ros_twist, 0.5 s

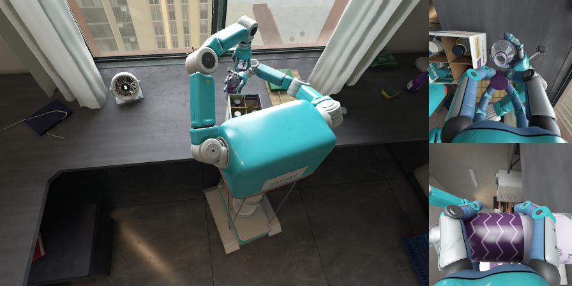R 453 -9 942, -51 86 -6, -53 -37 -76, 71, tips 0 -46 122, 38 0 122, 0 39 122, -42 0 122. L 447 -45 1098, 0 0 -100, 85 52 0, 24, tips 0 18 123, 20 0 123, 0 -20 123, -17 0 122. Base. Camera -351 424 1930, 46 -21 -87, -35 -94 4

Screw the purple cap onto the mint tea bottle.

right_twist: {linear: {x: -0.017, y: 0.013, z: 0.009}, angular: {x: 0.03, y: 0.18, z: -0.01}}
right_gripper: {position: 0.057}
right_thumb: {thumb_x: 0.000, thumb_y: 0.000, thumb_z: 0.000}
right_index: {index_x: 0.000, index_y: 0.000, index_z: 0.000}
right_middle: {middle_x: 0.000, middle_y: 0.000, middle_z: 0.000}
right_ring: {ring_x: 0.000, ring_y: 0.000, ring_z: 0.000}
left_twist: {linear: {x: -0.003, y: -0.010, z: -0.010}, angular: {x: 0.01, y: 0.01, z: 0.12}}
left_gripper: {position: 0.009}
left_thumb: {thumb_x: 0.000, thumb_y: 0.000, thumb_z: 0.000}
left_index: {index_x: 0.000, index_y: 0.000, index_z: 0.000}
left_middle: {middle_x: 0.000, middle_y: 0.000, middle_z: 0.002}
left_ring: {ring_x: -0.002, ring_y: 0.002, ring_z: 0.002}
cmd_vel: {linear: {x: 0.000, y: 0.000}, angular: {z: 0.000}}
